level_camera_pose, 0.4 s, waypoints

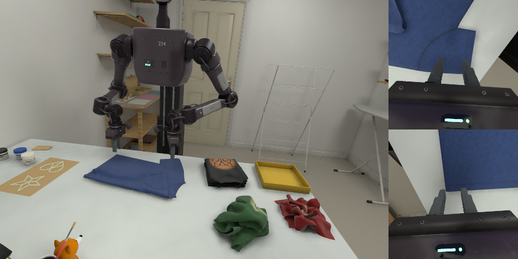R -388 496 986, 0 100 0, -26 0 -97, 30. L -83 495 949, -1 100 -1, -21 1 98, 35. Base. Camera 548, 2 34 94, 100 -7 0
R403624496500600500474500403030 L479624487499600499479501598035 B500500500

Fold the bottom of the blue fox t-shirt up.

R403625496 L482625495500600500525500597035
